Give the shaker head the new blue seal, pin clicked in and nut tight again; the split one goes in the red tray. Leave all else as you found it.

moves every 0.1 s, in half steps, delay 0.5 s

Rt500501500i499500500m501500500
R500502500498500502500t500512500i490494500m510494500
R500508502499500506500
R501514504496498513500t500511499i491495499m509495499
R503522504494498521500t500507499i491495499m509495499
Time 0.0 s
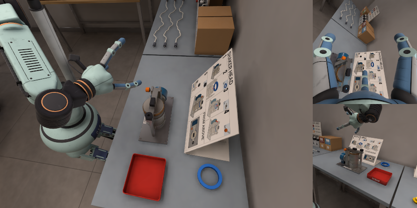C554 R460586354544526586587464466142t500418647i571541647m429541647e385544367

R503528504493498528500t500506500i490495500m510495500
R503534504492500532500t500505500i490494500m510494500
R502536502488500535500t500506500i489494500m511494500
R500538500486500535500t500507500i490494500m510494500
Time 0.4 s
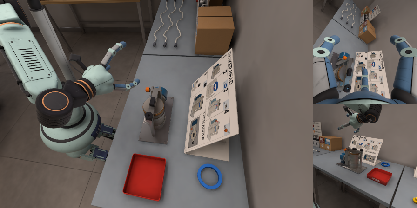C554 R460588355542529586589468467124t500430647i561535647m439535647e385544367

R502538498484502533500t500508500i490494500m510494500
R502538498484502533500t500508500i490494500m510494500
R503536495481504532500t500509500i490494500m510494500
R503534491479506530500t500509500i496497500m504497500
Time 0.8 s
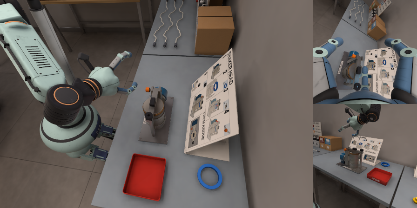C554 R461595355533543584594488469101t500438647i549528647m451528647e386545366

R502534489479506530500t500510500i496497500m504497500
R504532487477506529500t500512500i497498500m503498500
R507530484474508527500t500504499i492496498m508496498
R509528482474510525500t500515496i478488492m522488492
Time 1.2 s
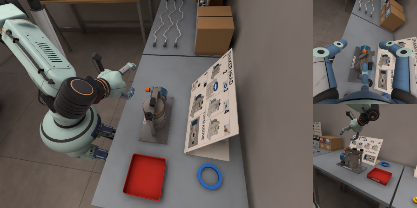C554 R461604354521560577594508468076t500448646i537522647m463522647e387545364

R511526480474510523500t500505499i494497499m506497499
R512524477471512520500t500515497i487492496m513493496
R516522475469512518500t500495502i512507504m488507504
R518520474468514516500
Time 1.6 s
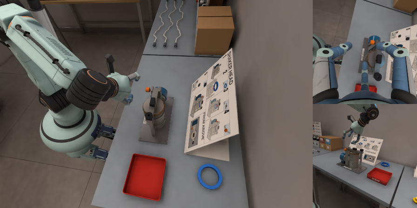C554 R461611352511574566590521462063t500459647i534519647m466519647e389545363

R524516473468514512500
R526512473467514508500t500497501
R530508472467516506500
R533504472466516502500
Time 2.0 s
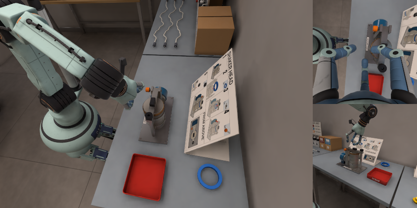C554 R464617346501589546581526447035t500471644i520511643m480512643e391546362

R534500474469514499500
R531498478473512499500
R525498483479510498500
R516498489485506497500
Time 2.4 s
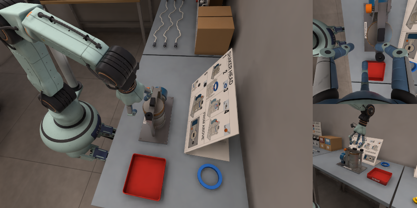C554 R469621339498597524572518433058t500462646i532519646m468519646e394547361

R509498494491502497500
hold
hold
R500500500500502500500
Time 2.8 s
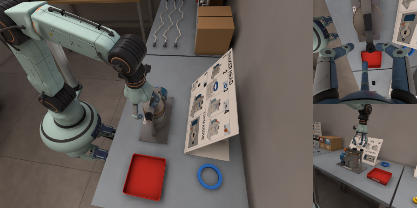C554 R475620333499600506566505425059t500462647i532519646m468519646e396547361

hold
hold
R502508500t500505500i496498500m504498500
R504516497
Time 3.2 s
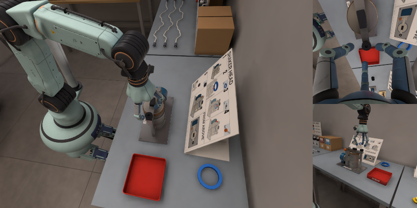C554 R477620332500600500565500424059t500462647i532519646m468519646e396547361

R504526497t500505500i496498500m504498500
R504530497t500501500i499499500m501499500
R504532497t500508498i490494497m510494497
R502534498t500502500i498499500m502498500
